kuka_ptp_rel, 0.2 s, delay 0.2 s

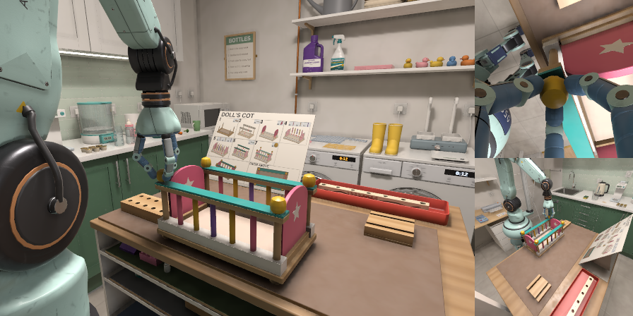R joints -25 0 126 -4 48 78, 312 142 172, 0 -1 -100, 64 -77 1, 21, tips 0 -19 145, 16 10 146, -15 9 146. Torso joints 307. Base. Camera -90 -329 354, 81 54 -24, 55 -84 -1

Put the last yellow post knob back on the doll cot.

PTP_REL {A1 0.02, A2 0.18, A3 -0.17, A4 0.18, A5 -0.08, A6 24.03}
GRIP(6.3)
